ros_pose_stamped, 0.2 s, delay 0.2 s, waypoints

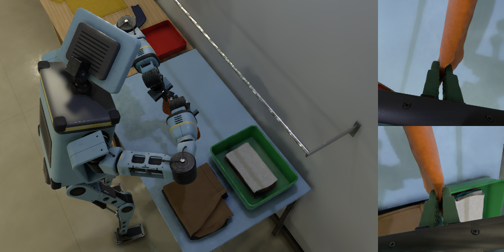R 483 -125 250, 32 9 -94, 91 25 34, 7. L 431 63 246, 32 8 -94, -91 -24 -33, 7. Base. Camera 96 -1029 1730, 21 51 -84, 92 -39 -1
right_pose: {position: {x: 0.4829, y: -0.1251, z: 0.2498}, orientation: {x: 0.598, y: 0.783, z: 0.135, w: 0.104}}
right_gripper: {position: 0.0071}
left_pose: {position: {x: 0.4313, y: 0.0634, z: 0.2464}, orientation: {x: -0.780, y: 0.603, z: -0.103, w: 0.133}}
left_gripper: {position: 0.0073}
base: {forward: 0.0000, left: 0.0000, turn_left: 0.000}

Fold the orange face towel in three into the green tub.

right_pose: {position: {x: 0.4835, y: -0.1260, z: 0.2490}, orientation: {x: 0.601, y: 0.781, z: 0.134, w: 0.104}}
right_gripper: {position: 0.0055}
left_pose: {position: {x: 0.4311, y: 0.0626, z: 0.2463}, orientation: {x: -0.779, y: 0.605, z: -0.102, w: 0.131}}
left_gripper: {position: 0.0051}
base: {forward: 0.0230, left: -0.0704, turn_left: -0.034}
